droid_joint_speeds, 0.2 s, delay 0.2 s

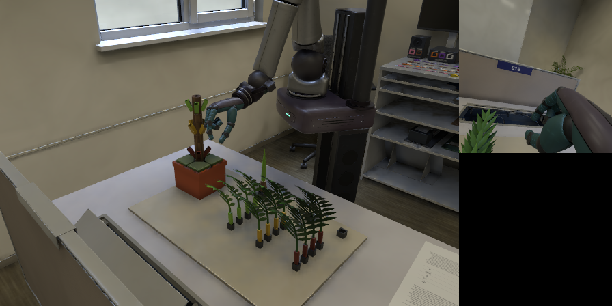R joints -48 27 -23 142 -8 -55 38, 425 234 262, 32 49 -81, 89 15 43, 8, tips 15 31 124, 16 64 125, 7 43 74, -10 40 66, -21 39 59. Torso joints 724. Base. Camera 575 1139 673, -18 -88 -45, -98 21 -1

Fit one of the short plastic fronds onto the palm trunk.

[-0.56, 0.16, 0.38, -0.03, 1.51, 0.07, -0.10, 0.89, -0.003, -0.036, 0.009, -0.007, 0.030, 0.009, 0.000, 0.000, 0.009, 0.000, 0.000, 0.009, -0.003, 0.001, 0.008, 0.000, 0.000, 0.000, 0.00]
